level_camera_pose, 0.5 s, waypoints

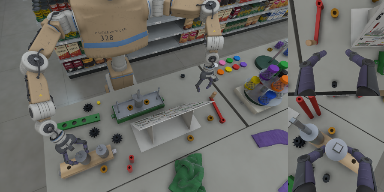R -283 808 159, 42 85 -32, -60 0 -80, 48, tips 0 -32 145, 0 33 146. L 413 796 579, 10 97 -24, -92 0 -39, 51, tips 0 34 146, 0 -34 147. Base. Camera 944, 3 84 54, 100 -3 0
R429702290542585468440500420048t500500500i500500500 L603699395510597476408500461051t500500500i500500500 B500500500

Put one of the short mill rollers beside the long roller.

R429692295542585468440500420033t500535486i500451476 Li500499500
